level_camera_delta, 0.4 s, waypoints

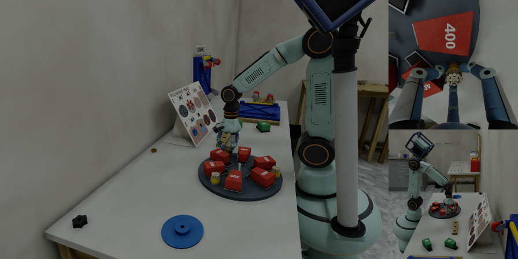R 156 447 911, 1 100 0, -18 0 98, 25, tips 0 -18 146, 19 11 146, -18 11 146. Base. Camera 499, 0 36 93, 100 0 0

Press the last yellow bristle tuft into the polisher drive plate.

R500510500500500500485t500523487i471483480m529482479 B500500500
